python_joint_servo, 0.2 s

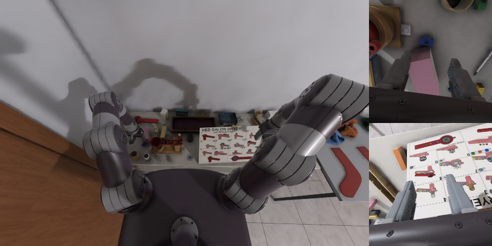R joints 42 24 18 106 0 33 -42, 340 -436 1069, 0 0 -100, 0 100 0, 50. L joints 21 52 28 85 -2 15 -24, 429 328 877, 0 1 -100, 10 100 1, 61. Torso joints 838. Base. Head 0 56. Camera 14 -1 1701, 56 0 -83, 0 -100 0
right.servo_j([0.726, 0.412, 0.313, 1.843, 0.001, 0.571, -0.727])
right.gripper.move(0.050)
left.servo_j([0.359, 0.902, 0.490, 1.485, -0.037, 0.258, -0.421])
left.gripper.move(0.061)
torso.move(0.838)
base.move(0.000, 0.000, 0.000)
head.move(-0.001, 0.978)

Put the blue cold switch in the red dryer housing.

right.servo_j([0.726, 0.413, 0.313, 1.843, 0.002, 0.571, -0.728])
left.servo_j([0.345, 0.898, 0.498, 1.495, -0.021, 0.246, -0.422])
